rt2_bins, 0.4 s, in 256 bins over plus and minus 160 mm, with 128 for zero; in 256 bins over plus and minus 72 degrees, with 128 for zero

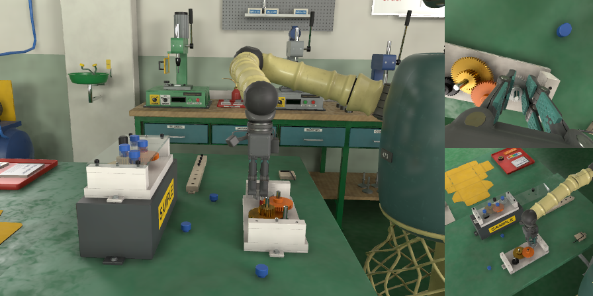R 581 72 922, -1 0 -100, -18 -98 0, 23. Base. Camera 761 1029 1271, -9 -97 -25, -100 8 2

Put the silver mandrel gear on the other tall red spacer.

0 128 129 127 128 128 128 168 128 128 128
